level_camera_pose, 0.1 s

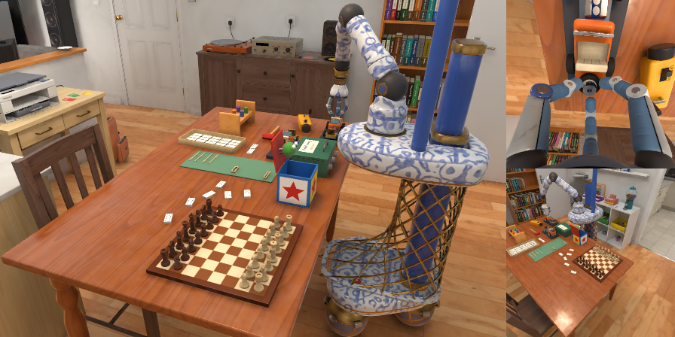R 423 653 1877, 1 100 1, -70 0 71, 31, tips 0 -23 146, 20 12 147, -20 12 146. Base. Camera 760, 0 46 89, 100 0 0
R606663719501600501430500571031t500500500i500500500m500500500 B500500500

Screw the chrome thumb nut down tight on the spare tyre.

R606663719501600501405500531031i500500499
